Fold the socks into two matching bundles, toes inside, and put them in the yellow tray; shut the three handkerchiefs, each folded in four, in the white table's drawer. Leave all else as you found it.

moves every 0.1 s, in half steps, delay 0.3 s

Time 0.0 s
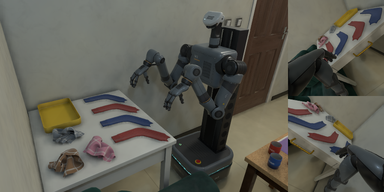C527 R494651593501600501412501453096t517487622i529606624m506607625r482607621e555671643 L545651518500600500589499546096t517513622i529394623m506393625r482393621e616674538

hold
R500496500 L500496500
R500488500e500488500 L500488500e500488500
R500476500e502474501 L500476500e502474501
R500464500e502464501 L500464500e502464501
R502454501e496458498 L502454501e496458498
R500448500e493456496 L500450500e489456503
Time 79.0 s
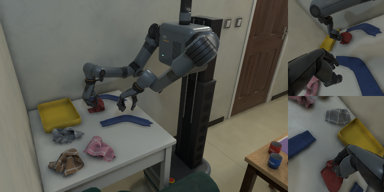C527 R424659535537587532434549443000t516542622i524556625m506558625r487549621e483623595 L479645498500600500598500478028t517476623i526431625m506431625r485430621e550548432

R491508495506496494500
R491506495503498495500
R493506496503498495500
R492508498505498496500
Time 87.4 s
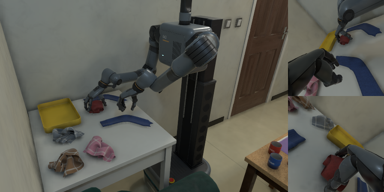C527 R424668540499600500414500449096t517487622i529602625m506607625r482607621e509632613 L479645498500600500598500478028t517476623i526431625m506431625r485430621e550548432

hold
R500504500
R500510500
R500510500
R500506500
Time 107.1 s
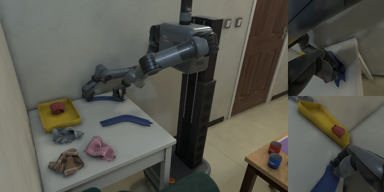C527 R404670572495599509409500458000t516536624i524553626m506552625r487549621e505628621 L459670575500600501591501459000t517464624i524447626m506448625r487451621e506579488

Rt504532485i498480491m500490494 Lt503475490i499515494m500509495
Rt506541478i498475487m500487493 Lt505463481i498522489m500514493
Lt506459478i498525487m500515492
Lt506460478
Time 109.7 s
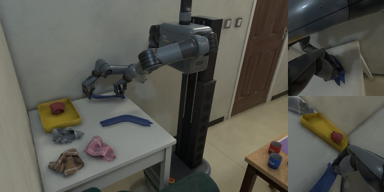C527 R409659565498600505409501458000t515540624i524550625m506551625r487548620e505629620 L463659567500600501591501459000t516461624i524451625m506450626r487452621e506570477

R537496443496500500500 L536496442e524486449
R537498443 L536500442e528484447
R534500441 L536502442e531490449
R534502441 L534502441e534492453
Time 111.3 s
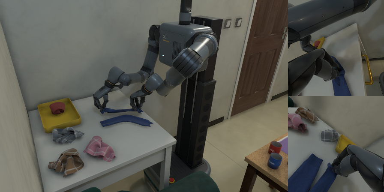C527 R440657514500600500409500458000t515540624i524550625m506551625r487548620e504632600 L495657516500600501591500458000t515461624i524451624m506449626r487452621e543560434

R522510471e490496489 L523512470
R513506487e490496496 L511506486
R502502497
hold
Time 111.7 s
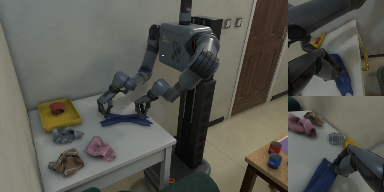C527 R446660504500600500409500458000t515540624i524550625m506551625r487548620e501631597 L501660507500600501591500458000t515461624i524451624m506449626r487452621e555559430

L500500500
hold
hold
hold
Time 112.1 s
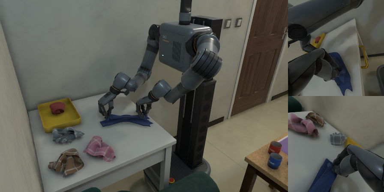C527 R447660504500600500409500458000t515540624i524550625m506551625r487548620e500631597 L502660507500600500591500458000t515461624i524451624m506449626r487452621e555559430

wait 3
L500500500
hold
R500500504 L500500504
R499500509 L499500509
R498500515 L498500515
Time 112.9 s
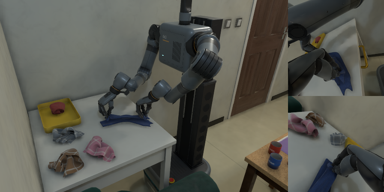C527 R447660504500600500409500458000t515540624i524550625m506551625r487548620e500631597 L502660506500600501591500458000t515461624i524451624m506449626r487452621e555559430

R495502520 L495502523
R496506521 L495508523t507461479
R501512517 L495512516
R505518508 L493516507
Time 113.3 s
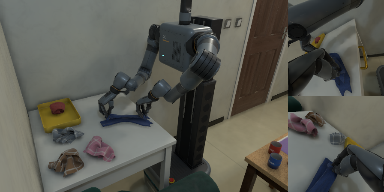C527 R446660506500600500409500458000t515540624i524550625m506551625r487548620e501631599 L501660509500600500591500458000t515461624i524451624m506449626r487452621e552561431

R508522498 L492522498
R507520488 L493520489
R508512479 L494512482
R507508476500498500500 L497508477
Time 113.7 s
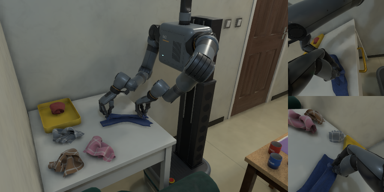C527 R447663509500600500409500458000t515540624i524550625m506551625r487548620e502632602 L500663512500600500591500458000t515461624i524451624m506449626r487452621e549565432

R507508476500496500500 L499508478
R507506481500492500500 L500508481
R506504487500488500500 L498506487
R503504495500490500500 L497502493
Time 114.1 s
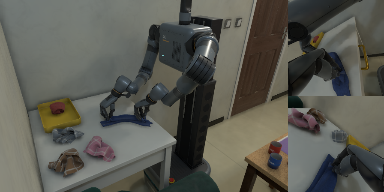C527 R448666505500600500409500458000t515540624i524550625m506551625r487548620e502632599 L499666509500600501591500458000t515461624i524451624m506449626r487452621e551565431

R501502498
hold
hold
hold
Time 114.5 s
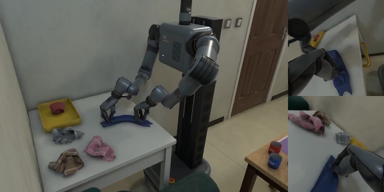C527 R449667502500600500413500451000t515540624i524550625m506551625r487548620e501631598 L499667506500600501591500458000t515461624i524451624m506449626r487452621e553565431

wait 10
R500502500 L500502500
R500508500 L500508500
R500512500 L500512500
R500508500
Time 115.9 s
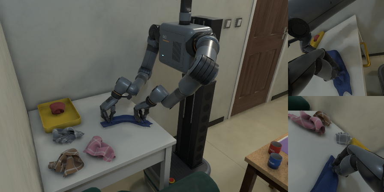C527 R449667502500600500413500451000t515540624i524550625m506551625r487548620e501631598 L499667506500600500591500458000t515461624i524451624m506449626r487452621e553565431

L500502500
R500502500 L500502500
hold
R500502500
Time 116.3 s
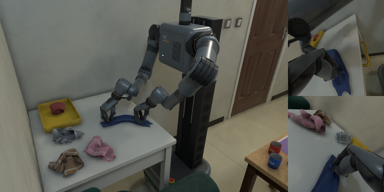C527 R449669502500600500413500451000t515540624i524550625m506551625r487548620e502631598 L499669505500600501591500458000t515461624i524451624m506449626r487452621e553567431

hold
L500502500
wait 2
Ri498476488
Rt506531484i499482491m500492495r500503501 L503500499t506468484i499516492m500510494r500497501
R497502498t503509495i500500498m500506499r499509501 L504500498t503490495i500497500m500495498r499489501
R495502497t502487500i502517500m500514500r498519502 L507502497t502512500i502483501m500487499r498479501
R494500499t502481500i502519500m500519500r498521500 Lt502519500i502480500m500484499r498483500
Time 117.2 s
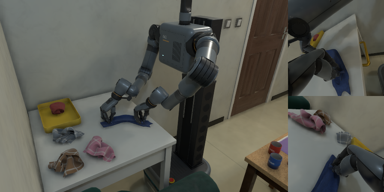C527 R449669502500600500413500451000t515540624i524550625m506551625r487548621e502631598 L499669505500600500591500458000t515461624i524451624m506449626r487452621e554567431

R494500499t502478501i502521499m500517500 L504500498t502522501i502479500m500484499r499490499
R495500497t500488501i501511500m500511500r499508499 L506500499t500512500i502483498r499493499
R497500498t500497500i500504500m500504500 L507500497t500503500i501493499m500495500
R497500498 L507500497i500501500
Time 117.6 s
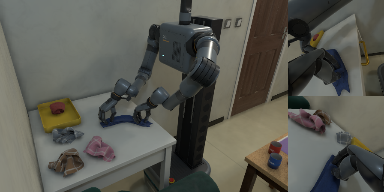C527 R448669502500600500413500451027t517525623i525568625m506568624r485569621e501631598 L500669505500600500591500458026t517475623i525432625m506433625r486433622e555567431

R495500497m500499500 L506500499
R495500497i500499500 L506500499i500500501
R495502497 L505502496t500494500i500499500m500502500r500503500
R497502498 L505502496t500490498i500501499m500503499
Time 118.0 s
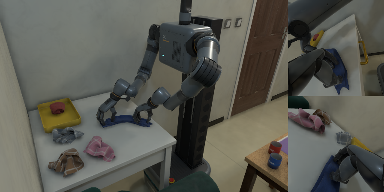C527 R447669501500600500413500451034t517521623i526572625m506572624r485572621e500631597 L501669504500600501591500458034t517478623i526427625m506428625r485428621e556567430

R498502499 L504502498
R498504499t499501500 Lt500496500i500502500r500502500
Lt500501500i500500501
Rt499502500 Lt500503501m500500501
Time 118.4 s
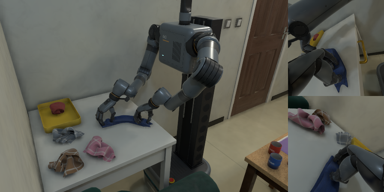C527 R446670501500600500413500451034t517521623i526572625m506572624r485572621e500631597 L502670504500600501591500458025t517470622i526428624m506430624r485431621e557567430

Lr500502500
hold
Rt500502500 Lm500501500
Lr500501500
hold
R500500500t501498500i500503500m500503500r500503500
R500490500t501491500i501509500m500509500r499509500 L500492500t500502501m500499500r500499500
R499476502t501483500i501514500m500514500r499513500 L500482500t500505501m500498500r500496500
R490460508r499512500 L503482499501500503500t500506501m500497500r499494500
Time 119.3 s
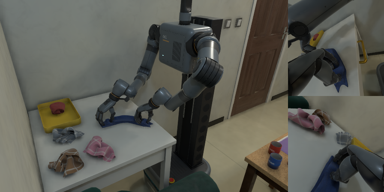C527 R446670501500600500413500451033t516522624i526572625m506572624r485572621e500631596 L502670504500600501591500458026t517472623i526428625m506431625r486434621e557567430

R481452516t500492500 L506486499501502503500t500505500
R472460527 L508492495501504503500r500497500
R463470534 L509498494501504506500
R460476539t500501500 L509500496r500499500
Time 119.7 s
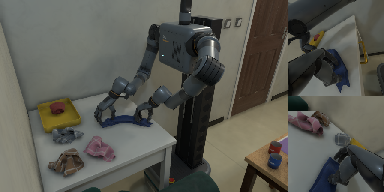C527 R445663502500600500413500451061t517507624i527585625m506585624r484585621e498631597 L503667504499600501591501458032t517476624i526428625m506429625r485430621e559565429

R461478544 L508500495502502504500
R466480547500502500500
R470480549500506500500 L501500498501502503500
R471480550500510500500 L502502501
